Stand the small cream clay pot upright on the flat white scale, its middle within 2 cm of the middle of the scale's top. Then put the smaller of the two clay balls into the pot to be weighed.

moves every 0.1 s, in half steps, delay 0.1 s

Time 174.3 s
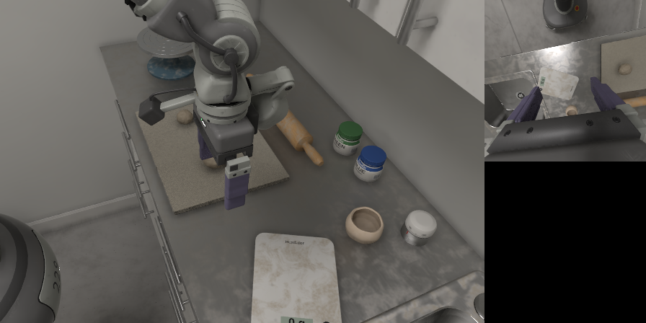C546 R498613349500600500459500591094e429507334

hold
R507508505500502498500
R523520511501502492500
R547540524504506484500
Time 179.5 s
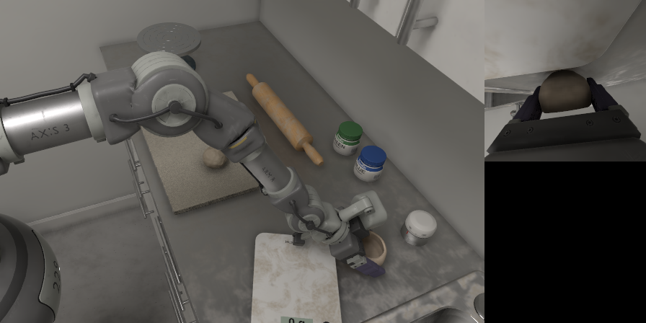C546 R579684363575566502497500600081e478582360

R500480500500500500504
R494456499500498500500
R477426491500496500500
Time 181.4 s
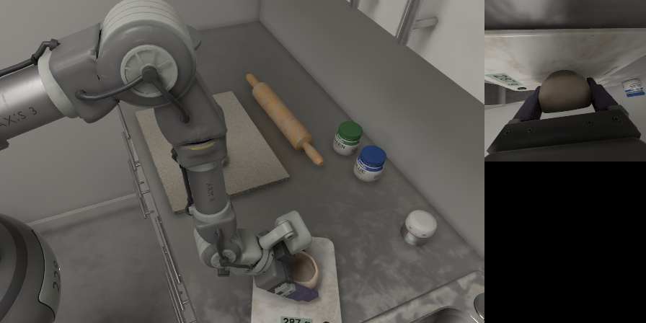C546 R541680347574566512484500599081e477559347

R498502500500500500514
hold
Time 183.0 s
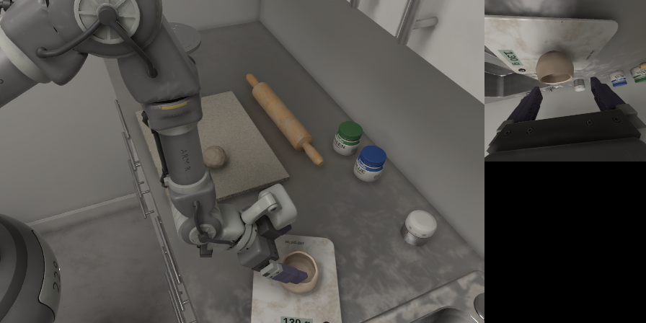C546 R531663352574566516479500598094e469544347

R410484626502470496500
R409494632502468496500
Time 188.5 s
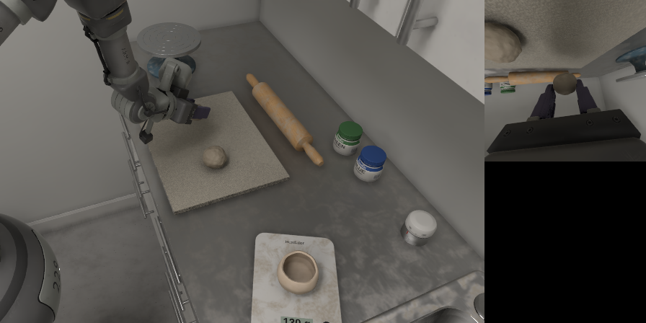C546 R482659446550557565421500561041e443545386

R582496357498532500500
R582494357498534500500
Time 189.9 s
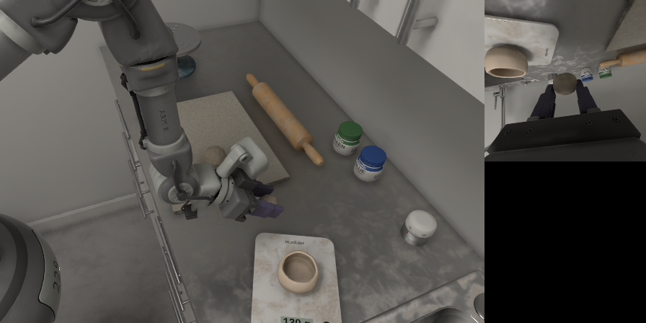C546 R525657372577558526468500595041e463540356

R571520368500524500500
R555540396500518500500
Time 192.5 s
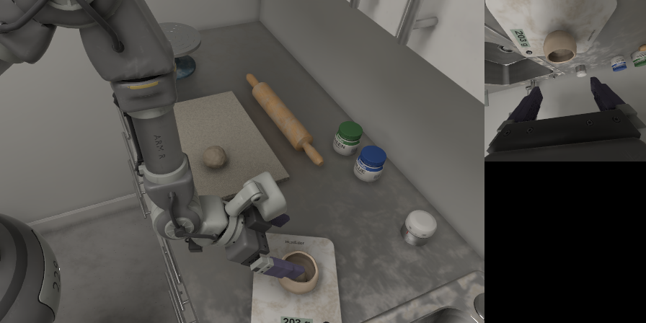C546 R528650345580558514483500599094e463533343

hold
hold
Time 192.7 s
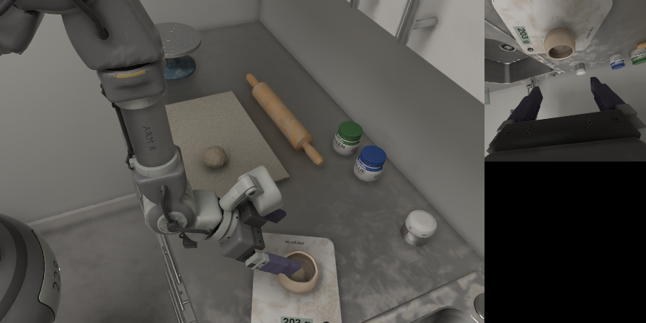C546 R527647345580558514483500599094e460530343

hold
hold
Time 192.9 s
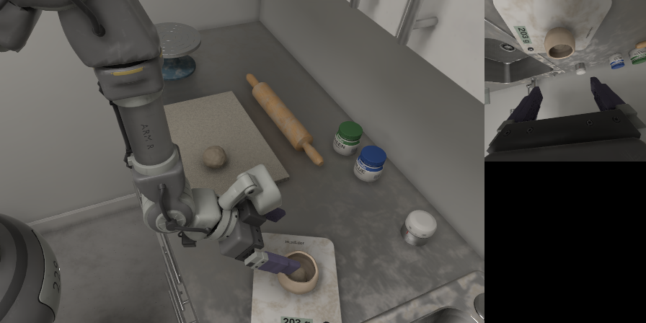C546 R527647345580558514484500599094e460530342

hold
hold
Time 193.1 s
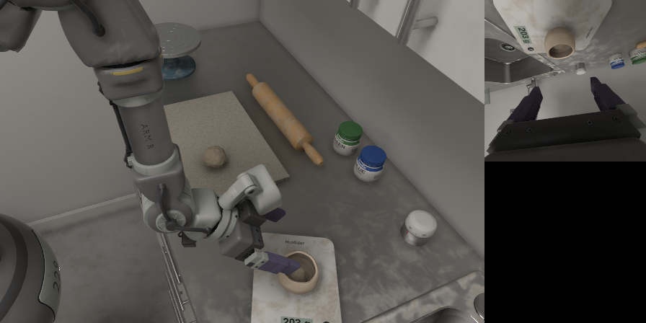C546 R527647345580558514484500599094e460530342

hold
hold
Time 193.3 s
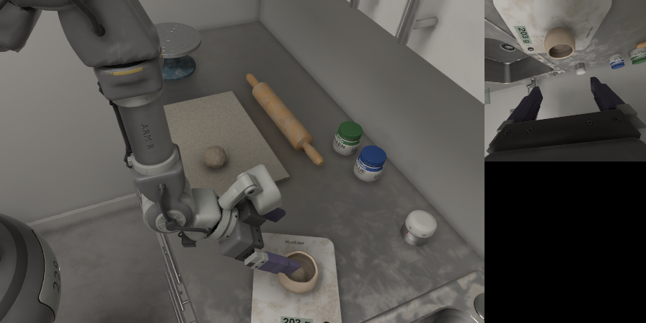C546 R527647345580558513484500599094e460530342

hold
hold
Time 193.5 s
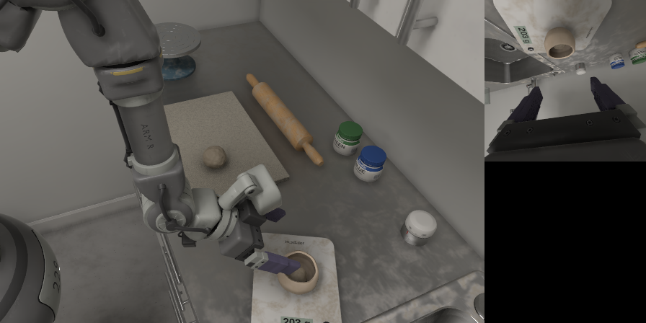C546 R527647345580558513484500599094e460530342

done
